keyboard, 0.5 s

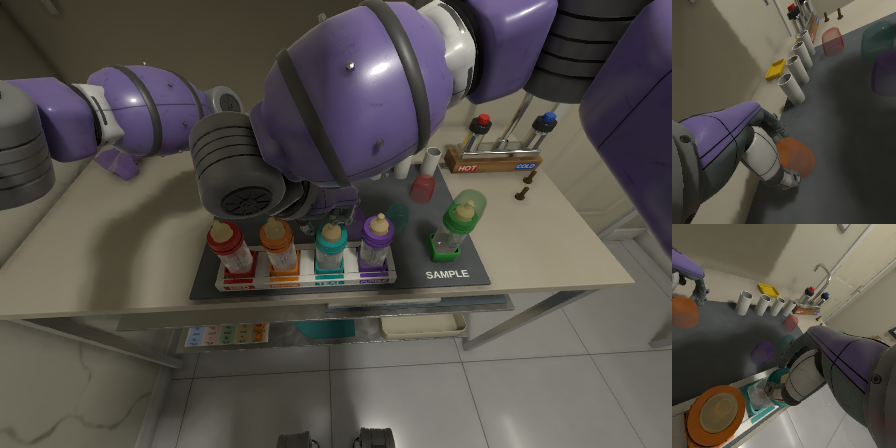R -15 337 252, 1 100 1, 74 -1 67, 33, tips 26 25 123, 23 69 124, 6 76 125, -10 44 55. L -122 427 487, 0 100 0, -77 0 -64, 55, tips 15 -12 125, 24 -83 126, 6 -81 125, -10 -40 66. Base. Head -3 53. Camera 488, 0 80 61, 100 0 0

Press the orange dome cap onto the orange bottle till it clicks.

R> d16 r59 w28 q23 z28 thumb -10 -15 1 index 1 14 1 middle 1 8 1 ring 0 -2 9 L> x28 thumb 1 -17 -3 index -1 10 -2 middle 0 10 -3 ring 0 0 -2
